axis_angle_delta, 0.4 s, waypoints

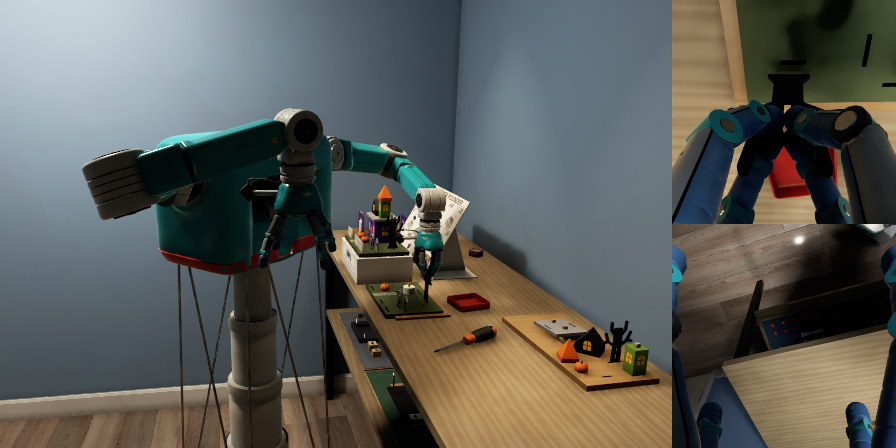R 381 -298 364, 0 1 -100, 30 96 1, 126, tips 0 -73 123, 72 0 123, 0 72 123, -72 0 123. L 293 423 119, -1 0 -100, -100 4 1, 4, tips 0 9 123, 9 0 123, 0 -8 123, -8 0 123. Base. Camera 995 -1102 658, -54 81 -23, 83 56 0

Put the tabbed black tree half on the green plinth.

left position: -0.2 0.0 -0.1; rotation: -0.53 -0.85 0.02 0.5; gripper: 0.0; thumb: 0.0 -0.8 -0.4; index: -1.5 -0.2 -0.9; middle: 0.1 1.6 -0.9; ring: 1.4 -0.2 -0.8
base: 0.0 0.0 0.0
